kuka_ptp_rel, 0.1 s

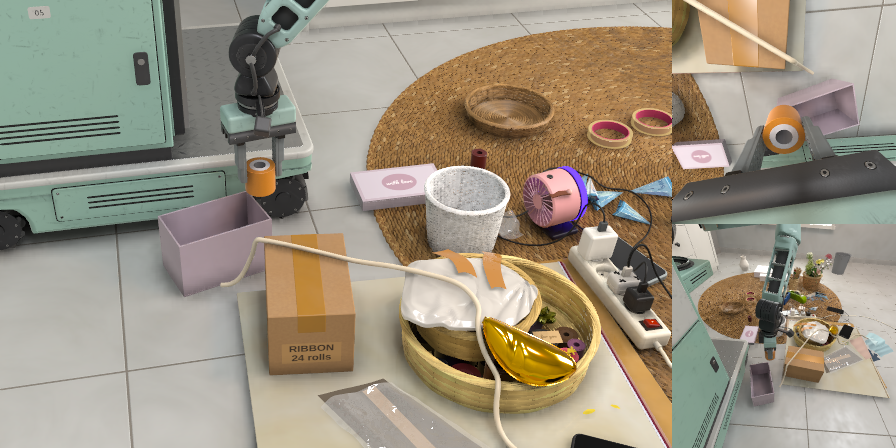R joints 60 76 -33 130 -57 -39 -117, 195 -425 218, 0 0 -100, -99 -16 0, 49. Torso joints 237. Camera 7 -1734 1072, 19 79 -59, 97 -22 2

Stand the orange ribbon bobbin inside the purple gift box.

PTP_REL {A1 1.32, A2 2.82, A3 -1.31, A4 0.00, A5 1.09, A6 -2.86, A7 -3.91}
GRIP(35.8)
